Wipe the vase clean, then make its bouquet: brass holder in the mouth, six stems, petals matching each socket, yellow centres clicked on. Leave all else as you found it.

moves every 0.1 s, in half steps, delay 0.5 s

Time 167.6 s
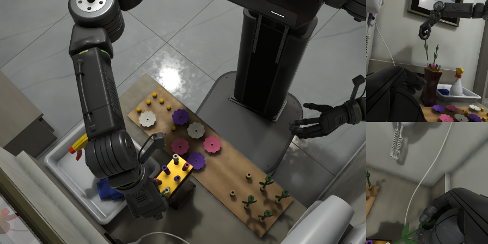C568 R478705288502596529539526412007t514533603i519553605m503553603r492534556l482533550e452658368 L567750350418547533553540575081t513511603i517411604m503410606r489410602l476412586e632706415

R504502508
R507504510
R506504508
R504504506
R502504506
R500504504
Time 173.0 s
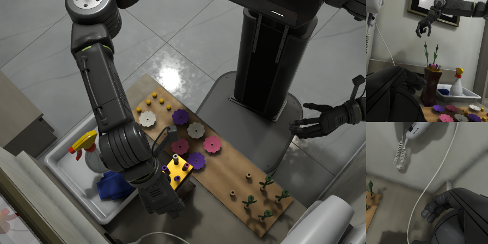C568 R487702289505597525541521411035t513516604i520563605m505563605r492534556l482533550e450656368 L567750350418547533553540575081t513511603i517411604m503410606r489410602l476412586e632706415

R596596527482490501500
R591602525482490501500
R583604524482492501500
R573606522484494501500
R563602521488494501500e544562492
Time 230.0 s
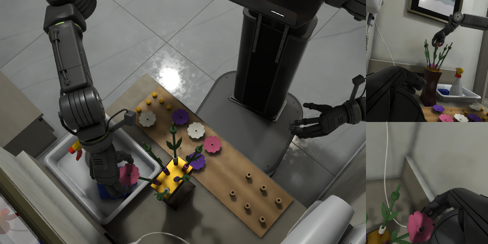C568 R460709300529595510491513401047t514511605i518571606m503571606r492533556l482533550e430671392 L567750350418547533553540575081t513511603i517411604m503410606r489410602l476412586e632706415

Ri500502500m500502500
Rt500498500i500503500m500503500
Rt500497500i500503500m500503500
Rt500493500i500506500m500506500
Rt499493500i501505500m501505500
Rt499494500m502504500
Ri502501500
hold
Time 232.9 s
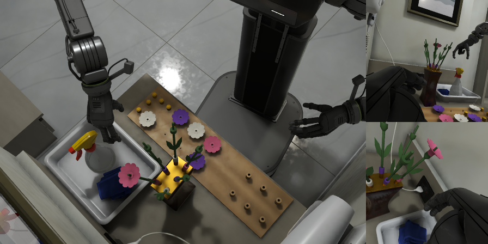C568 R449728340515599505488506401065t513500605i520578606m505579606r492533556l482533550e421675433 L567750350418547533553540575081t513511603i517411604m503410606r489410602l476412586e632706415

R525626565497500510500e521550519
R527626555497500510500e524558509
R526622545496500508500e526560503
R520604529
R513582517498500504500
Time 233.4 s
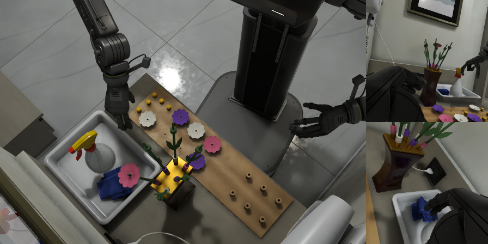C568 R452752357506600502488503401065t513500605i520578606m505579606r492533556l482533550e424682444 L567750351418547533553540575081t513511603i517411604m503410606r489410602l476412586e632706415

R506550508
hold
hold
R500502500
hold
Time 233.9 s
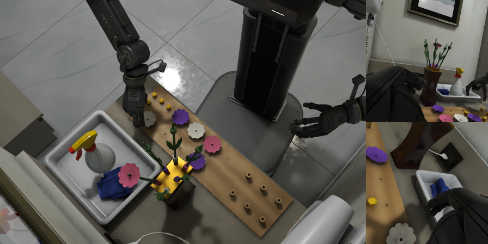C568 R457776366501600500487500401065t513500605i520578606m505579606r492533556l482533550e429693444 L567750351418547533553540575081t513511603i517411604m503410606r489410602l476412586e632706415

hold
R500510500t500498500i500501500
R500522500t500503500i500498500m500497499r500500498l501500499
R500530502t500499500i500499500m500499500r500500499l501500500
R502530502
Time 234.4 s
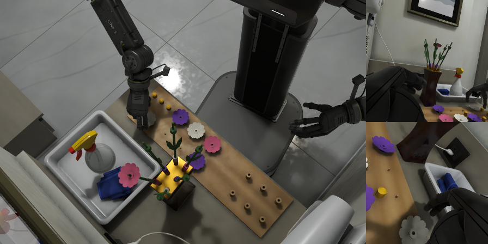C568 R457781366500600500487500401065t513500605i520578606m505579606r492533556l482533550e430695444 L567750351418547533553540575081t513511603i517411604m503410606r489410602l476412586e632706415

Rt500505500i500497500m500497500r500501499l500500499
R502510500t500498500i500501500m501500500r500500501l500501500
Rt500502500i500499500m500498500r499500500l500500499
Rt500498499i500502500m500502500r500500501l500500501
hold
hold
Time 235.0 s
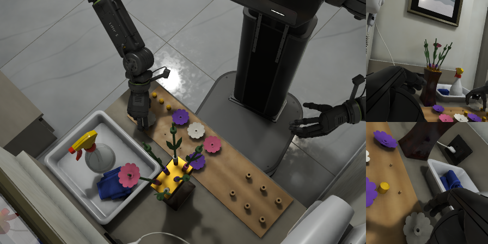C568 R457786366500600500487500401065t513500605i520577606m505578606r492534555l482533550e431698443 L567750351418547533553540575081t513511603i517411604m503410606r489410602l476412586e632706415

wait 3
R500500500
hold
hold
Rt501508501i498496501m498496500
hold
Rt501508501
Rt500505500i500496500m499497500
Rt500503500i500496500m500497500
Ri500496500m500497500
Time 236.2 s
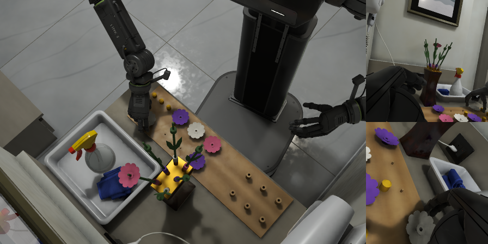C568 R457787366500600500487500401062t513502605i519577606m505577605r492534555l482533550e431698443 L567750351418547533553540575081t513511603i517411604m503410606r489410602l476412586e632706415

Rt500503500i500496500m500497500
Ri500496500m500497500
Rm500497500
Ri500498500
hold
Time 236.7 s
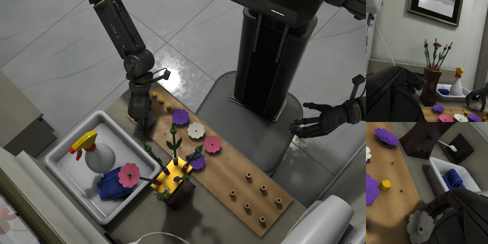C568 R457787366500600500487500401050t514509605i518572607m503572605r492534555l482533550e431698443 L567750351418547533553540575081t513511603i517411604m503410606r489410602l476412586e632706415

hold
R502476500
R500450498502498500500
R500414494502496500500
R501388490504492500500
R503372484506490498500
R505364478508488498500
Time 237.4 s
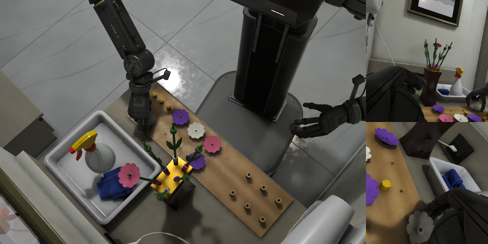C568 R457786366500600500487500401049t514509605i518570606m503570606r492534555l482533550e431698443 L567750351418547533553540575081t513511603i517411604m503410606r489410602l476412586e632706415

R508362472508486498500e471432490
R510362465510486497500e475438481
R512364459510486497500e478446471
R513366451510484497500e482454461
R515368445510482497500
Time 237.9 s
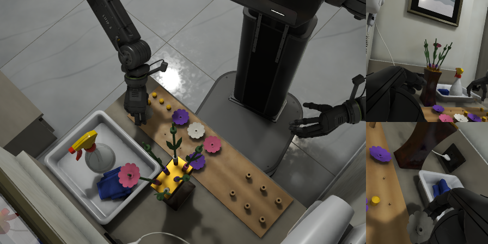C568 R457768365500600502491502400048t514509605i518570606m503570606r492534555l482533550e426686445 L567750351418547533553540575081t513511603i517411604m503410606r489410602l476412586e632706415

R517372439510482497500
R518374433510482495500
R520378427512482495500
R522384421512482495500
R523388413512482497500
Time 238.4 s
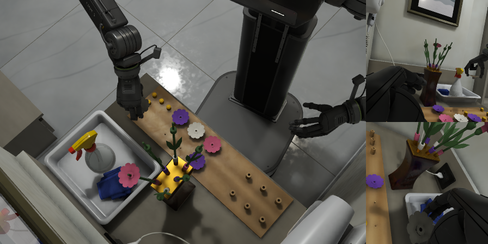C568 R458740357501600508501508400048t514509605i518570606m503570606r492534555l482533550e421676439 L567750351418547533553540575081t513511603i517411604m503410606r489410602l476412586e632706415

R527396406510482497500e516450381
R529402400510482497500e522426381
R530410394510482497500i500498500e532408380 Le500500500
R530418388510482497500i500497500e544408384
R532428380508484498500e560414381
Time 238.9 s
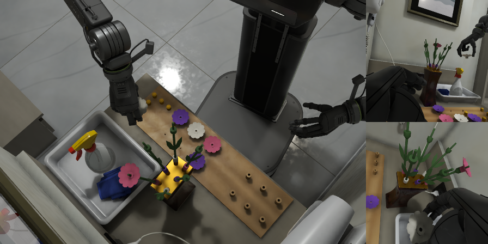C568 R462716343502599516513516402048t514509605i518570606m503570606r492534555l482533550e420670421 L567750350418547533553540575081t513511603i517411604m503410606r489410602l476412586e632706415

R533442376508484498500e574424382
R535458370506486500500i500498500e590442379
R535472368506486500500e604468378
R537494368504488500500e620486377
R535516374504490500500e632508385
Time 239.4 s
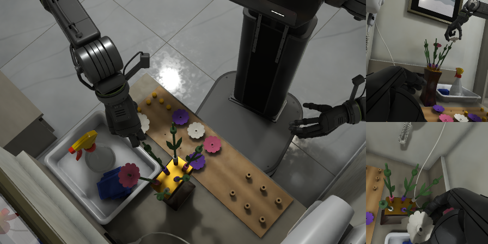C568 R467698322502597524526523406047t514509605i518569606m503570606r492534555l482533550e427654397 L567750350418547533553540575081t513511603i517411604m503410606r489410602l476412586e632706415

R531540400502492500500e619526406
R524556431502492500500e599536433
R514562467e552538467
R506558494
R500540506
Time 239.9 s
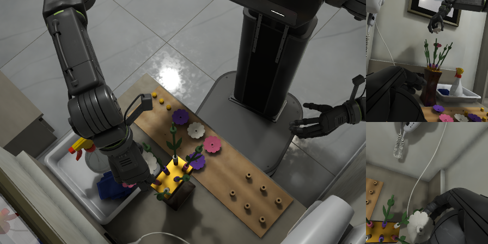C568 R473691295501595530536528411047t514509605i518569606m503570606r492534555l482533550e448647371 L567750350418547533553540575081t513511603i517411604m503410606r489410602l476412586e632706415

R498522508
hold
hold
hold
R500500504
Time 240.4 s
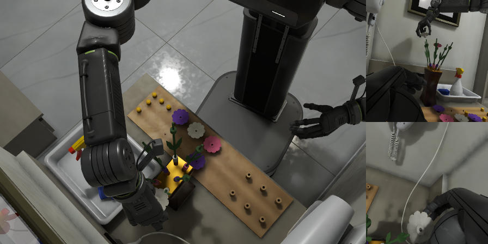C568 R477701284500595532540529413047t514509605i518569606m503570606r492534555l482533550e459653363 L567750350418547533553540575081t513511603i517411604m503410606r489410602l476412586e632706415

hold
hold
R500502504500500502500
R502504506500498506500
R504506506
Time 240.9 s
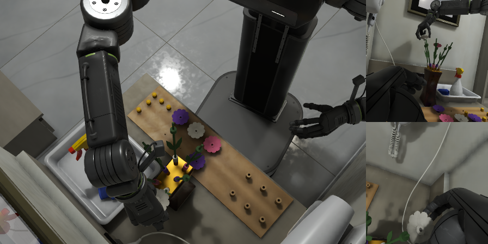C568 R477703284499595532540529413047t514509605i518569606m503570606r492534555l482533550e458653363 L567750350418547533553540575081t513511603i517411604m503410606r489410602l476412586e632706415

R502506506500498506500
hold
hold
R500502504
hold
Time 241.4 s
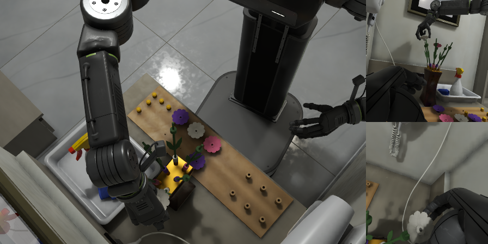C568 R477703284498595532540530413047t514509605i518569606m503570606r492534555l482533550e458653363 L567750350418547533553540575081t513511603i517411604m503410606r489410602l476412586e632706415

R500502504
hold
hold
R498502504
hold
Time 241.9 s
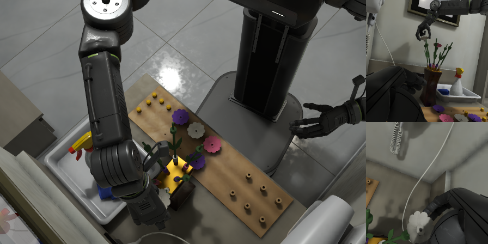C568 R477704285496595532540531414047t514509605i518569607m503570606r492534555l482533550e458653363 L567750350418547533553540575081t513511603i517411604m503410606r489410602l476412586e632706415

hold
R500502506
hold
hold
hold
hold
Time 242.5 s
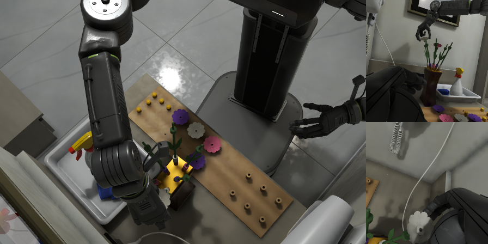C568 R477705285496595532540531414047t514509605i518569607m503570606r492534555l482533550e458654364 L567750350418547533553540575081t513511603i517411604m503410606r489410602l476412586e632706415

hold
hold
R498498506
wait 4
R500500504
R498506506
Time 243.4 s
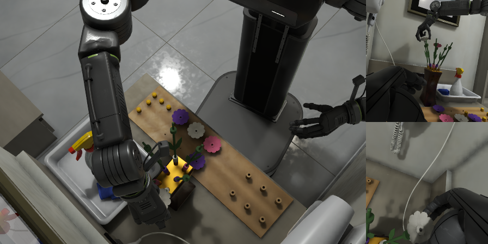C568 R478705285496595532540531414047t514509605i518569606m503570606r492534555l482533550e458654364 L567750350418547533553540575081t513511603i517411604m503410606r489410602l476412586e632706415

R498510508
R498512508
R498512508
R500512508
R500512508
R500512508
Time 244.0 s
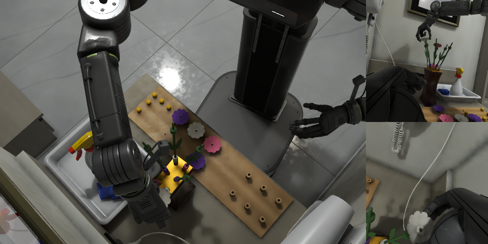C568 R477706286496595532540531414047t514509605i518569607m503570606r492534555l482533550e457654364 L567750350418547533553540575081t513511603i517411604m503410606r489410602l476412586e632706415

R500510508
hold
hold
hold
hold
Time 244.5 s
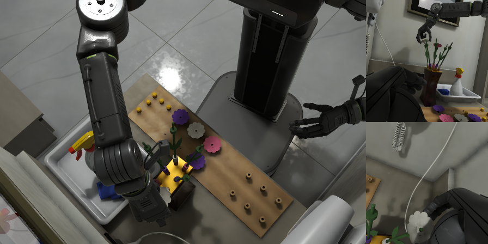C568 R477709287496595532540531414047t514509605i518569607m503570606r492534555l482533550e455655365 L567750350418547533553540575081t513511603i517411604m503410606r489410602l476412586e632706415

Rt500501500i500499500
Rt500501500i500499500m500499500
Rt500499500i500501500m500501500
Rt500498500i500502500m500502500
Rt500497500i500503500m500503500
Rt500497500i500503500m500504500
Rt500496500i500505500m500506500
Rt500495500i501505500m501506500
Rt499496499i501504499m502504500
Rt499497499
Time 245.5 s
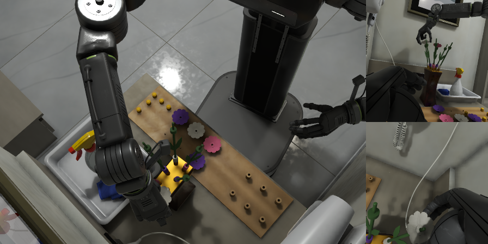C568 R477710287496595532540531414049t514508605i518570607m503571606r492534555l482533550e455656365 L567750350418547533553540575081t513511603i517411604m503410606r489410602l476412586e632706415

R500490500t499498499i501502499
R500468494
R505446490
R520428493498504500500
R542426506496506500500
